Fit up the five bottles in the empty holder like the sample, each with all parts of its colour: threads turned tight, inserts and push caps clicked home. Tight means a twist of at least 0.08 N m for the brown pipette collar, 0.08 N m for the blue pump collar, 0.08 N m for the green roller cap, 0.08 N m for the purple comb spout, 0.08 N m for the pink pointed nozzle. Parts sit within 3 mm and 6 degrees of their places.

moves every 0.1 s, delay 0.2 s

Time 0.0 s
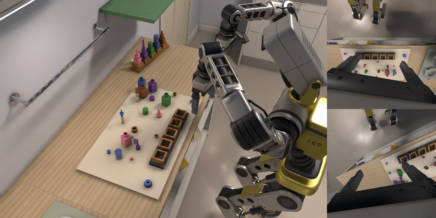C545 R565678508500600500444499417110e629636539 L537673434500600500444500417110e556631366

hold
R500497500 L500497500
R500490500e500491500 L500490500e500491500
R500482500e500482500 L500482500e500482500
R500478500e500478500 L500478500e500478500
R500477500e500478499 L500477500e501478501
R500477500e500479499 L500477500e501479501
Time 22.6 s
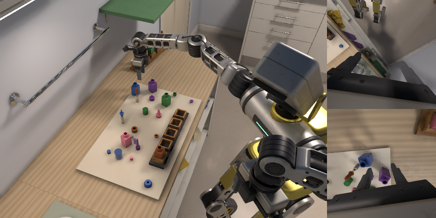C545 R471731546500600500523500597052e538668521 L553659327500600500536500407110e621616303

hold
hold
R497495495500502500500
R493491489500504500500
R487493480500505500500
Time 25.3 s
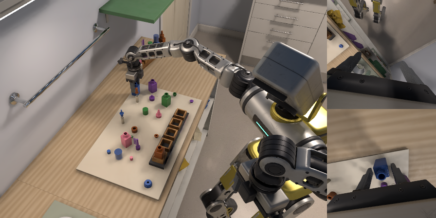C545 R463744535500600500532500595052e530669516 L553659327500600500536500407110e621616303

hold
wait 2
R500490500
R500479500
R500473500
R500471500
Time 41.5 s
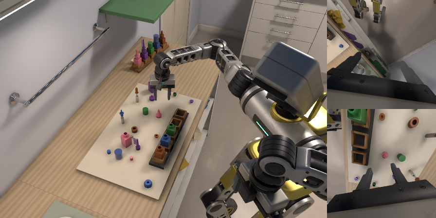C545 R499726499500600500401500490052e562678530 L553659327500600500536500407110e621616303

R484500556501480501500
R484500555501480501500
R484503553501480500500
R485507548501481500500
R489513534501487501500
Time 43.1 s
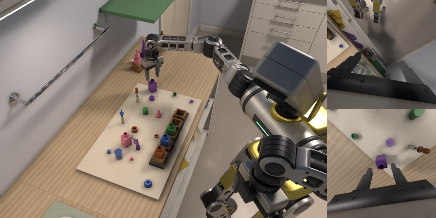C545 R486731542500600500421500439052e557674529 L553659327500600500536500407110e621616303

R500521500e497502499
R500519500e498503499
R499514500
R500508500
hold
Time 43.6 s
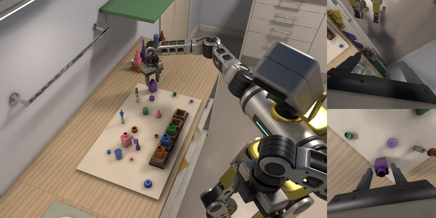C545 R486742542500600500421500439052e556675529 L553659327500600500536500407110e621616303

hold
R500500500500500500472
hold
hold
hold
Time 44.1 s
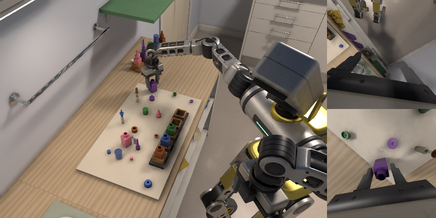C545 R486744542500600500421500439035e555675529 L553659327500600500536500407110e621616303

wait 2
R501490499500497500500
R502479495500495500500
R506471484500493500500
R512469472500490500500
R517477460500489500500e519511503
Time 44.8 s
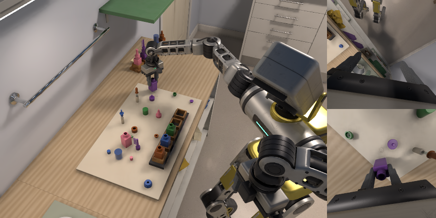C545 R486739541500600500423500436035e557675529 L553659327500600500536500407110e621616303

R521489452500490499500
R523496449499490499500
R523500448499489499500
R523501447499489500500e508504500
R523501447499490500500e505504500
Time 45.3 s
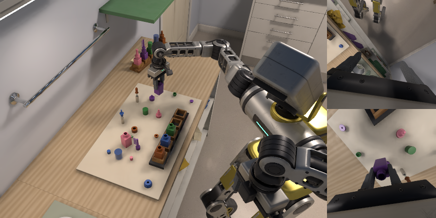C545 R496729519500600501437501422035e567679531 L553659327500600500536500407110e621616303

R523500447499490499500e498500500
R523501448499489499500e492498499
R522502449499489499500e489496500
R521504453499490499500e484493499
R516507465499493499500
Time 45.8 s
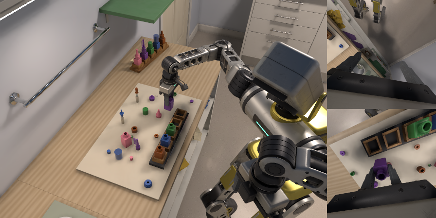C545 R509729491499600501454501411035e568680531 L553659326500600500536500407110e621616303

R510509478
R504506489499499500500
hold
hold
hold
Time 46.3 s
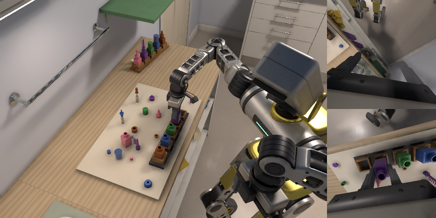C545 R516732475500600500464500407035e562677530 L553659327500600500536500407110e621616303

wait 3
R500501500
R500504500
R500505500
R500505500
R500505500
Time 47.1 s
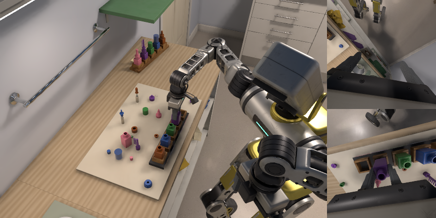C545 R516733474500600500464500407035e562677530 L553659327500600500536500407110e621616303

R500505500
R500505500
R501505500
R500505500
R500505500
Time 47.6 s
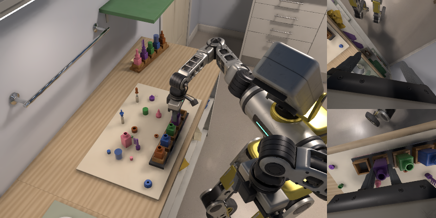C545 R516736474500600500464500407035e561676530 L553659327500600500536500407110e621616303

R500505500
R500505500
R500505500
R500504500
R500503500
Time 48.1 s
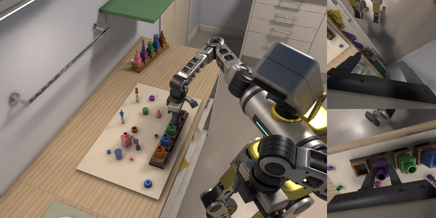C545 R516739474500600500464500407035e561676530 L553659327500600500536500407110e621616303

hold
hold
R500500500
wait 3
R500500500500500500514
hold
hold
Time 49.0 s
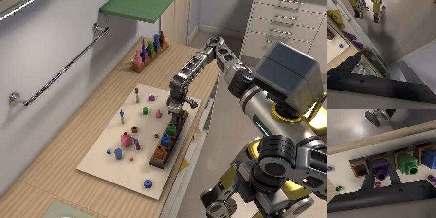C545 R516740474500600500464500407035e561676530 L553659327500600500536500407110e621616303

hold
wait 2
R500493500
R500485500
R500478500
R498473499500500500503
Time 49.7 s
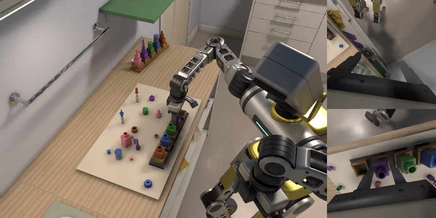C545 R516737475500600500464500407049e561676530 L553659327500600500536500407110e621616303

R487472494500503500500
R474477488500506499500
R460488482500509499500
R451499478501511500500
R448504476501512500500
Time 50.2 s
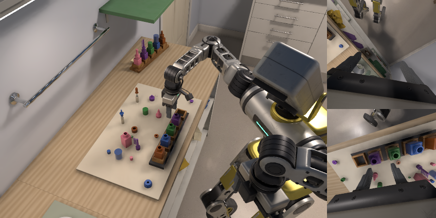C545 R508724471500600500458500409052e554673529 L553659327500600500536500407110e621616303

R447505475500513501500e454482470
R446506476499513501500e458484467
R447506477500512501500e461486463
R449508477500512501500
R452507479500512501500
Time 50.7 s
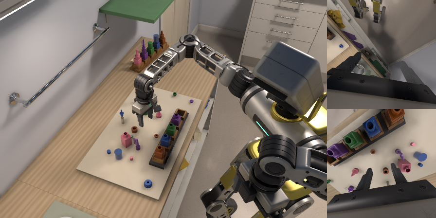C545 R479726457501600500438501422052e528663513 L553659327500600500536500407110e621616303

R465510485500509501500
R478512491500504501500
R489508496
hold
hold
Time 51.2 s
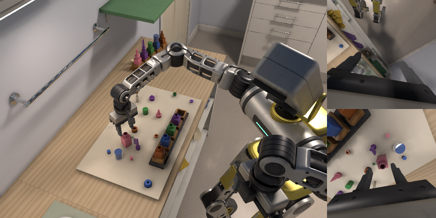C545 R460731448501600500427501432052e513662495 L553659327500600500536500407110e621616303

hold
hold
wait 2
R500508500
R500516500
R500520501
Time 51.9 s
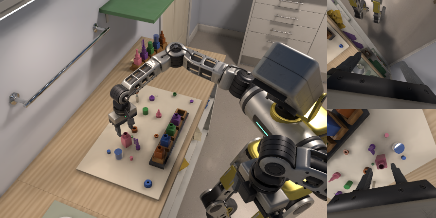C545 R460731448500600500427500432052e513662495 L553659327500600500536500407110e621616303

R500521501
R500520500
R500515500
R500508500
R500502500
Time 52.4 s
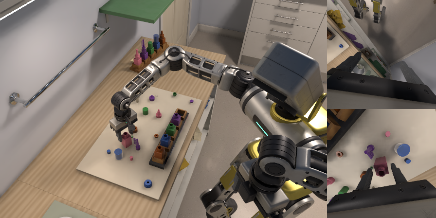C545 R459742448500600500427500432052e512666493 L553659327500600500536500407110e621616303

hold
R500500500500500500472
R500500500
hold
hold
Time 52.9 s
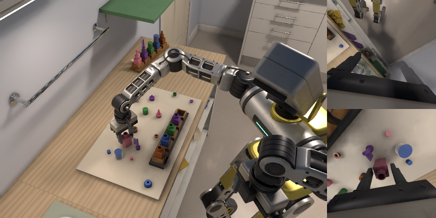C545 R460744448500600500427500432036e512667493 L553659327500600500536500407110e621616303

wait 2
R500490500
R500479500
R500473500
R501471500
R500469500
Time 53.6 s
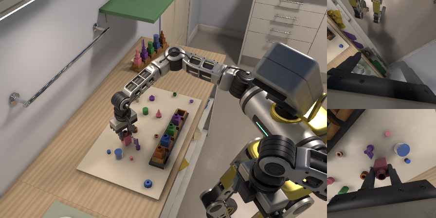C545 R459739448500600500427500432035e512665494 L553659327500600500536500407110e621616303

R502470501e504485503
R514475509500498500500e510489514
R527481518500496500500e520494528
R537487525500494500500e527500535
R543492528500492499500
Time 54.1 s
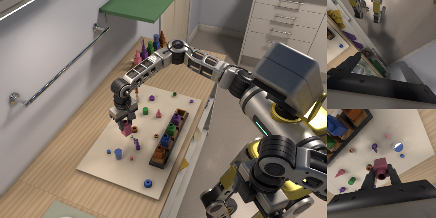C545 R462723450500600500428500431035e515659498 L553659326500600500536500407110e621616303

R545495530500491499500
R546495530500491499500
R546495530500492499500
R545495530500492499500
R545496530500491499500
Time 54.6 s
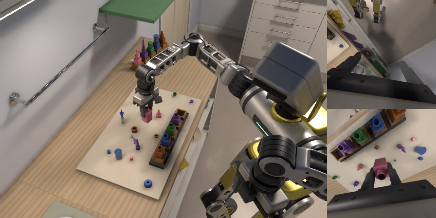C545 R485718465499600500439499421035e534664519 L553659327500600500536500407110e621616303

R546498530501491499500
R545503530501491499500e554529514
R543511529500491499500e556527508
R535523523500491499500e552516504
R526532517501492499500e541509500
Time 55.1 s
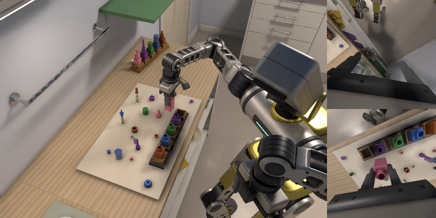C545 R510717482499600500453500412035e562678530 L553659327500600500536500407110e621616303

R514531510501494499500
R506524504500497500500
R502512501
hold
R500500500
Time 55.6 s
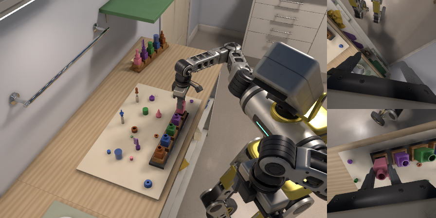C545 R522731490500600500464500407035e581683531 L553659327500600500536500407110e621616303

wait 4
R500501500
R499503500
R499505500
R500505500
R500505500
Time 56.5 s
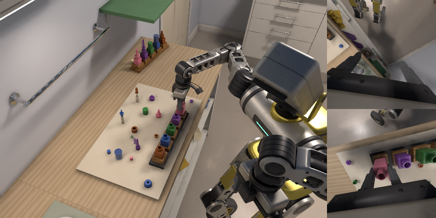C545 R522733490500600500464500407035e581683531 L553659327500600500536500407110e621616303

R500505500
R500505500
R500504500
R500504500
R500505500
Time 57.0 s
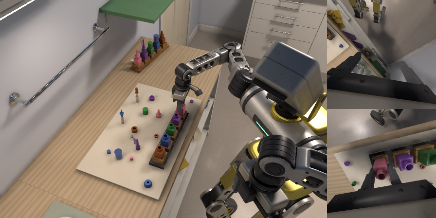C545 R522736490500600500464500407035e581682531 L553659327500600500536500407110e621616303

R500505500
R500505500
R500505500
R500505500
R500504500
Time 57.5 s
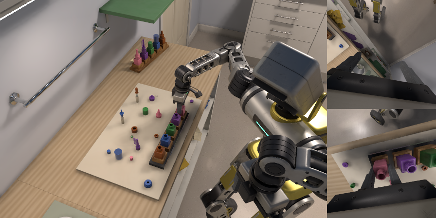C545 R522739490500600500464500407035e581682531 L553659327500600500536500407110e621616303

hold
hold
hold
R500500500
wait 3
R500500500500500500514
hold
hold
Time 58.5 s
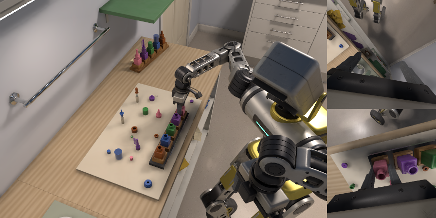C545 R522740490500600500464500407035e581682531 L553659327500600500536500407110e621616303

hold
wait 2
R500494500
R500486500
R500477500
R499472499500500500488
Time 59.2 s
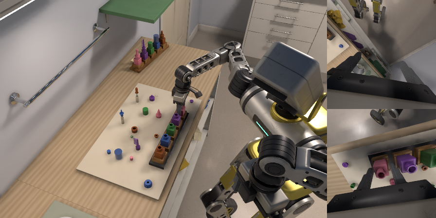C545 R522738490500600500464500407049e581682531 L553659327500600500536500407110e621616303

R494472493e486499501
R487477487500499499500e473498501
R478492477
R470507469
R468516466
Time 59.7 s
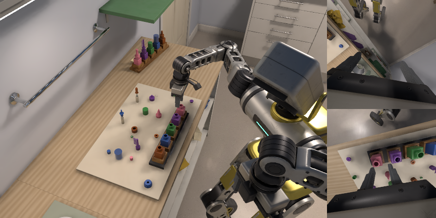C545 R518724486500600500464500407037e575681532 L553659327500600500536500407110e621616303

R468520466
R469523467500499501500
R470525469
R474528474
R480530479
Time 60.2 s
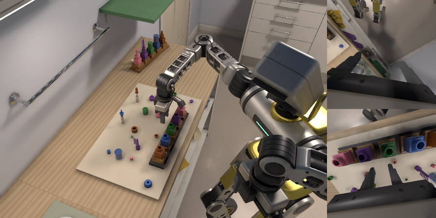C545 R501734467501600501466501406037e546670525 L553659327500600500536500407110e621616303

R488526488
R495520495
R499511499
hold
hold
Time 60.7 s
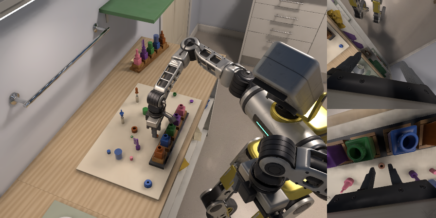C545 R493747459500600500466501406037e531669516 L553659327500600500536500407110e621616303

hold
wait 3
R500505500
R500509500
R499510500
R499508500
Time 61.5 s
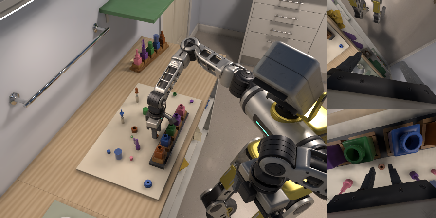C545 R493749459500600500466500406037e531669516 L553659327500600500536500407110e621616303

R500505500
hold
hold
R500499500500500500473
hold
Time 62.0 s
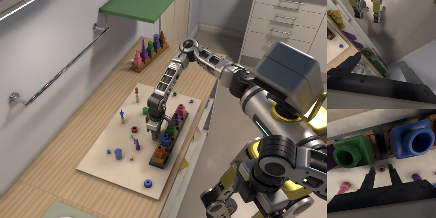C545 R493752460500600500465500406037e530670515 L553659327500600500536500407110e621616303

hold
hold
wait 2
R500490499
R500477497500499500500e504493502
R501463491e502490501
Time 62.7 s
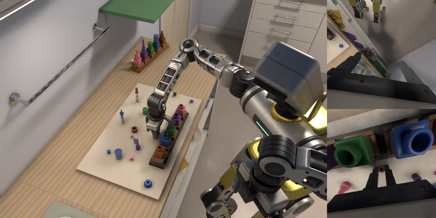C545 R493752460500600500465500406019e530670515 L553659327500600500536500407110e621616303

R503455482500499500500e497488497
R504458467e484485485
R505467455500499499500
R506479449
R507488449500499500500
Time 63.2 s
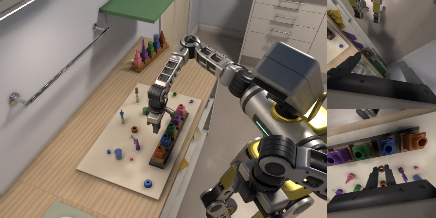C545 R494732451499600500467500406019e528664513 L553659327500600500536500407110e621616303

R505497460
R503503474
R502504487
hold
hold
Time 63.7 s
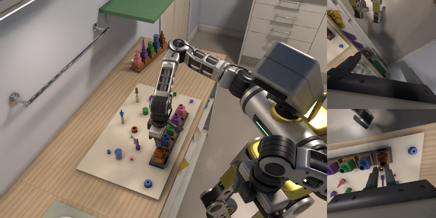C545 R498727428500600501468501405019e514659496 L553659326500600500536500407110e621616303

hold
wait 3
R500501500
R499504500
R499505501e500498499
R500505501
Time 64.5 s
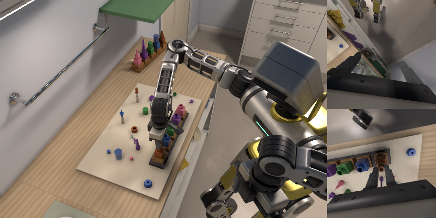C545 R498727427500600500468500405019e514659496 L553659327500600500536500407110e621616303

R501505500
R501506500
R500505500
hold
hold
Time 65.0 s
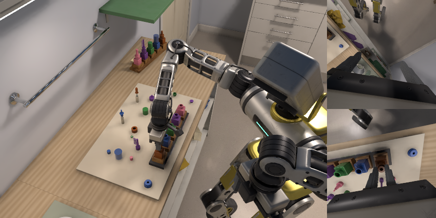C545 R498730427500600500468500405019e514659495 L553659327500600500536500407110e621616303

R500501500500500500510
hold
hold
hold
hold
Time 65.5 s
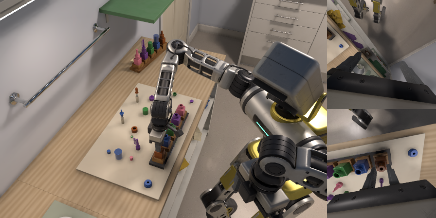C545 R498731427500600500468500405029e514659495 L553659327500600500536500407110e621616303

hold
R500495500
R500491500500500500484
hold
R500498500
hold
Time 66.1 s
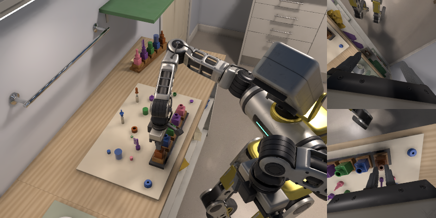C545 R498728427500600500468500405013e514659496 L553659327500600500536500407110e621616303

hold
R500504500
R500507500
R500508500
R500507500
R500510501
